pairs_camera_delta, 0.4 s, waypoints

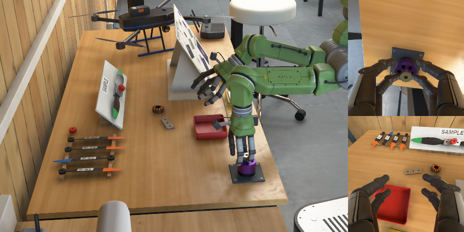R 95 -78 1966, -74 66 15, -23 -45 86, 71, tips 18 -43 147, 18 43 147, -18 43 147, -18 -43 147. L 206 122 1700, 5 88 48, -18 -46 87, 43, tips 19 29 147, 18 -29 147, -18 -19 145, -18 20 145. Base. Camera 994, -4 -88 -48

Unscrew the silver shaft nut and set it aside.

R: position x=+0 y=+0 z=+0 rotation rx=+0.1 ry=-0.3 rz=+0.0 grip=+1 thumb thumb_x=+0 thumb_y=+0 thumb_z=+0 index index_x=+0 index_y=+0 index_z=+0 middle middle_x=+0 middle_y=+0 middle_z=+0 ring ring_x=+0 ring_y=+0 ring_z=+0 | L: position x=+2 y=+2 z=-5 rotation rx=-0.9 ry=-16.4 rz=-8.9 grip=+1 thumb thumb_x=+0 thumb_y=+0 thumb_z=+0 index index_x=+0 index_y=+0 index_z=+0 middle middle_x=+0 middle_y=+13 middle_z=-4 ring ring_x=+0 ring_y=-12 ring_z=-4 | base forward=+0 left=+0 turn_left=+0.0
